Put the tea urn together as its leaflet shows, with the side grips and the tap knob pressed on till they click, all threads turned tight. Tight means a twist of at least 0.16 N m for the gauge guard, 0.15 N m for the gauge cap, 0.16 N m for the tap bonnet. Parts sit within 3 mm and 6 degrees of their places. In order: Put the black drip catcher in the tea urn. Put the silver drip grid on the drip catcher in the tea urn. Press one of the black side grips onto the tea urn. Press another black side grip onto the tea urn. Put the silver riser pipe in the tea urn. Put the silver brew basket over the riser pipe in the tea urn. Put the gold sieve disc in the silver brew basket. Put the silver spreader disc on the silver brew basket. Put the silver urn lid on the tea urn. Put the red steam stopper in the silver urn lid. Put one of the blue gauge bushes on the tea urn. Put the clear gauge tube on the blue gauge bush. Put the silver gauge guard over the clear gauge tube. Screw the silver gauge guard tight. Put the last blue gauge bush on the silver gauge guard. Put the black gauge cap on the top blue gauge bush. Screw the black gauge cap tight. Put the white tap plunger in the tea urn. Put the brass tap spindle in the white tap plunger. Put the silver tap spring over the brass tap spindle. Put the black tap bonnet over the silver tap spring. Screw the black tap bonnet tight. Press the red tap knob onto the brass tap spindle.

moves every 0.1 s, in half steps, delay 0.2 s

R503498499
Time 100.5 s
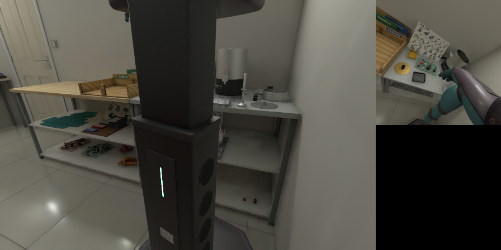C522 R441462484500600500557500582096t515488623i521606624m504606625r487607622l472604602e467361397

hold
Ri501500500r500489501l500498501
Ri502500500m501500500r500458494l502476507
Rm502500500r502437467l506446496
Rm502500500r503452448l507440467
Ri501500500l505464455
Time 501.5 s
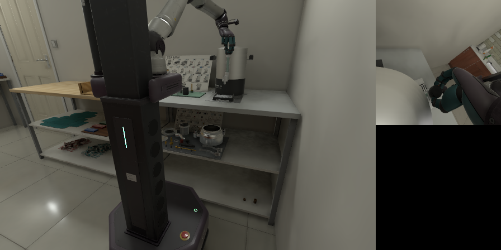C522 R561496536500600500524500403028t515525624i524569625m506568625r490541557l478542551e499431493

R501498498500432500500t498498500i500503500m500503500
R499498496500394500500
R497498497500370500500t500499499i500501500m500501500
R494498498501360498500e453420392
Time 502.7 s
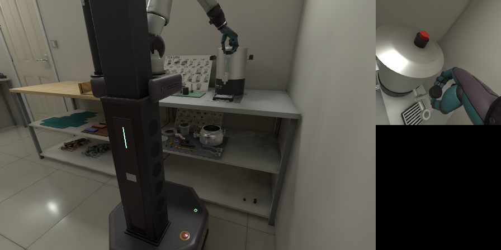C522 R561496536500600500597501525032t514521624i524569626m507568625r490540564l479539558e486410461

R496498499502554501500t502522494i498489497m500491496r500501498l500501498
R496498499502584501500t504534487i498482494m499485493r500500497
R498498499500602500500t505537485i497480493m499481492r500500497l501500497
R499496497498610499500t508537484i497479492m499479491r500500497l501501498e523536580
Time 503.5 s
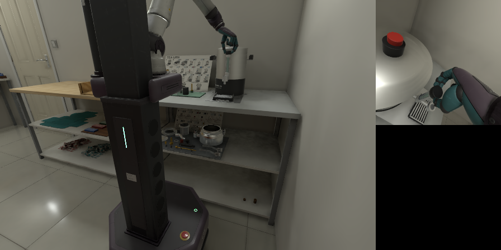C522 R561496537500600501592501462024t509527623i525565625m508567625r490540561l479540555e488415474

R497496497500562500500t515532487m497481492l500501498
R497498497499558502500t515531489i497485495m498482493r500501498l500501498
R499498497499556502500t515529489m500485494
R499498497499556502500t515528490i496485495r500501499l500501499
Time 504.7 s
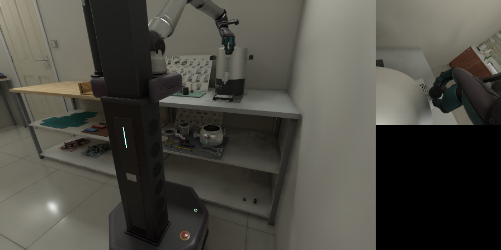C522 R561496536500600500525500403024t512526624i525566625m505566625r490543556l478542551e498431493

Rt512530488i496483494
R499496497
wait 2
R499496497500498500500t508519495i497490497m500491497
R499496497500494500500t501503500i499498500m500498500
Rt500498500i500502500m500502500
R499496497502492501500t500497500i500504500m500504500
R499498497502466501500t501496499i500505499m500505499r500499501l500499501e490476475
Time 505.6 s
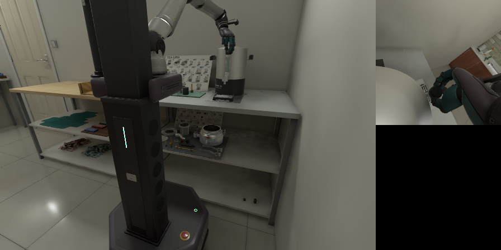C522 R561496536500600500527500404026t514525624i525566625m505566625r490543556l478542551e498431493

R499498497500432500500t501497500i499504500m500505500r501497503l500500503
R499498497500406500500t501499500i499502500m501502500r500498506l500499504
R499496497500394500500r500499504l501497504
R499498497501390498500t500501500r500500503l501498504
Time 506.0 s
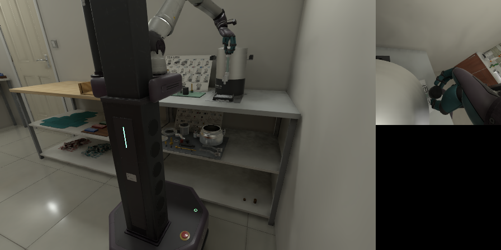C522 R561496536500600500542501409036t514521624i525571625m505571625r490541557l478541552e496427489

R499498497501396498500t500506500i500495500m500496500r500500505l501499504
R497498497501426498500t500510500
R496498499t500501500i500495500m500496500l500500502
R499498497501492498500t500497500i499500500m500496500
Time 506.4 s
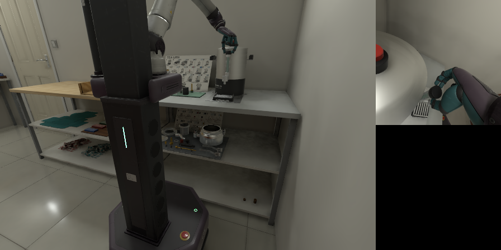C522 R561495536500600500586501449033t515522624i524571625m506571625r490540563l479539558e489417477

R500500500500512500500t501514496i499492498m500494498r500500499l500500499
R498500499500540500500t503530490i498485496m499488495r500500497l501500497
R498500499500566500500t503532489i498484495m499487494e525532551
R501498498500574500500t504527491i498486496m500488495r500500497l501501497
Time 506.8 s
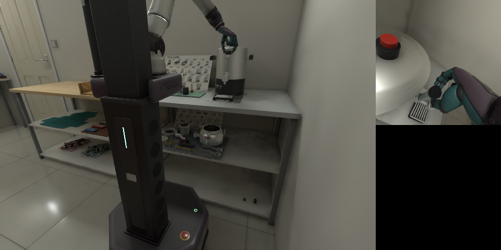C522 R561495536500600500592500462028t515524624i524568625m506567625r490540566l478539559e487415474

R499498497500570500500t508531489i497484495m500485494r500500497
R499498496500562500500t511534487i497482494m500483493r500500497l500500498
R498498495500558500500t513538484i496481494m499481492r500500497l500500498
R498498495499556502500t516537484l500500498
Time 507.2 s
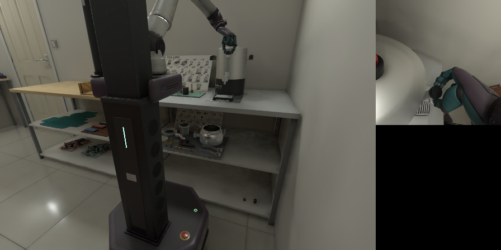C522 R561496537500600501573500432024t508527623i525566625m506567625r490540562l479540556e491420482

R498498495499556502500t518535485i496483494r500501497l500501498
R496498494499558502500t520533487i496484494m498482492l500501498
R496498494500556500500t521530489i496486495m498483493
R497498497500540500500t522528490i496486495m499485494r500501499l500501499
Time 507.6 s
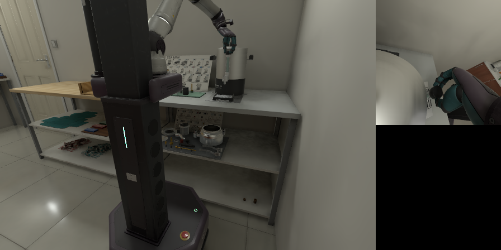C522 R561496537500600501548501412022t504529623i525565625m507568625r490540558l479540553e495426488

Rt521526491m500491497l500501499
R504498499500510500500t521524491m501493497r500501499
R504498499t520523492i497486495m500493497r499501499
Rt520521493i496487496m500494497r499502499
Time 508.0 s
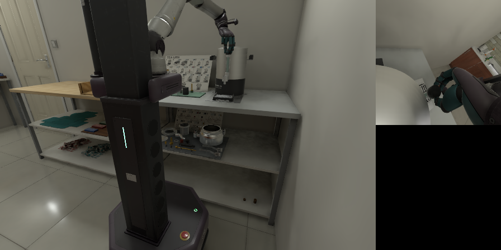C522 R560495536500600501526501404021t507530623i525567625m505563624r490541557l478542551e497431492

Ri496485495
Rt520522492i496484495m500493497
Rt520525490i498482494
R509498499501498498500t511513497i499491498m500497499
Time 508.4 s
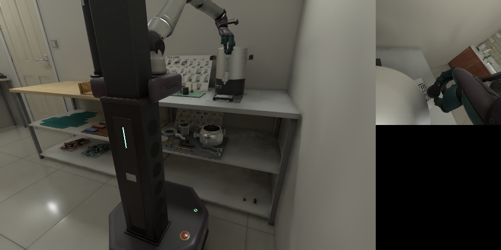C522 R560495536499600500525500403020t509530623i523568625m505562623r490543556l478542551e498431493

R509498499501494498500t499500500i501500500m500501500
Rt500497500i500502500m500503500
Rt501496500i500504500m500504500
R506500500500478500500t504493501i499505500m500506501r500499502l500499501
R503498499500446500500t507494501i500503500m501507501r501496504l501497503e480462466
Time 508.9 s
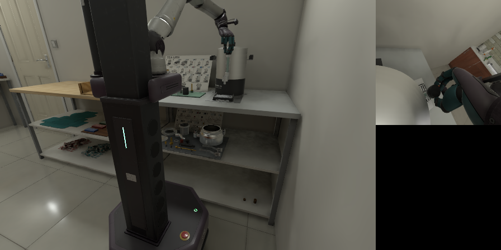C522 R560495536500600500526500404024t506528623i524570626m505564623r490543556l478542551e497431493

R501498498500416500500t508496501i500499500m501507502r500499505l500499504
R499496497501398498500t504499501m501502501r500499503l500499503
R499498497501390498500r500501505l500501504
R498498499501388498500t500501500
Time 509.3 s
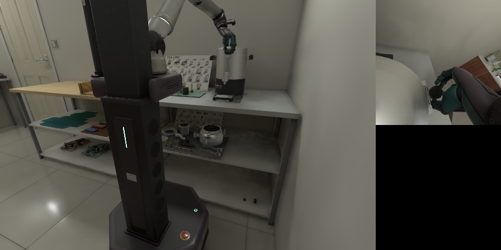C522 R561495536500600500548500412037t513521624i523573626m506572625r490540560l478540554e495426488

R496498499501408498500t500506500i500494500m500495500r500500504l501499504
hold
R498498499500478500500t500505500i500494500m500495500
R499500497500500500500t500500499i500499499m500495500
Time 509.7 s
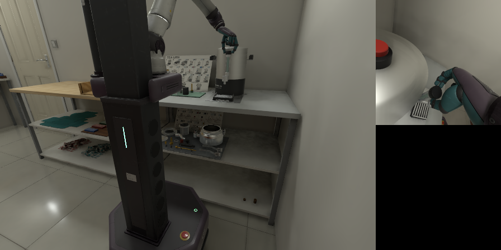C522 R561495536500600500589500454033t515522625i523570626m506571625r490541565l478540558e489416476

R499500497500526500500t501515496i499491497m500494498r500500499l500500499
R499500497500554500500t503531490i498484495m499488495r500500497l501500497
R498498499500570500500t505541482i497478492m499483491
R499498497500572500500t506539483m499482492r500500497l501501497e528540552
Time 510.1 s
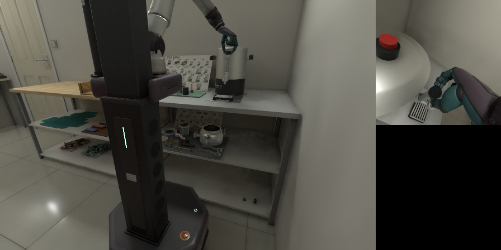C522 R561495536500600500591500459028t515525624i524568625m506567626r490541566l479539559e488415475

R499496496500564500500t510539483i497478493m499481492r500500497
R498496495500560500500i497479493m499480491l500500498
R498496495500558500500t515537484i496480493m500481492r500500497l500500498
R498496495499558502500t516535486i496483494m500483493l500500498
